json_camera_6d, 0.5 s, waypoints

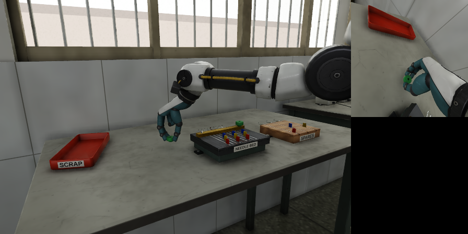R -16 64 702, 4 97 22, -83 -9 55, 18, tips 16 30 124, 24 62 125, 6 63 124, -10 43 55, -22 42 51. Base. Camera 267, -4 -97 -23
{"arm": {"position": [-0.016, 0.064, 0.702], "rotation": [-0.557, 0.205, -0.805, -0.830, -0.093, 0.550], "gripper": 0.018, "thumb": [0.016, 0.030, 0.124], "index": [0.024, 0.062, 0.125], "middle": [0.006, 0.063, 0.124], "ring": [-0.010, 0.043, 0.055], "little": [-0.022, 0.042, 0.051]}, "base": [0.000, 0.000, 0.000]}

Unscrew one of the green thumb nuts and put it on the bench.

{"arm": {"position": [-0.015, 0.085, 0.707], "rotation": [-0.556, 0.211, -0.804, -0.830, -0.094, 0.549], "gripper": 0.003, "thumb": [0.016, 0.040, 0.121], "index": [0.022, 0.056, 0.123], "middle": [0.006, 0.058, 0.122], "ring": [-0.010, 0.043, 0.056], "little": [-0.022, 0.042, 0.051]}, "base": [0.000, 0.000, 0.000]}
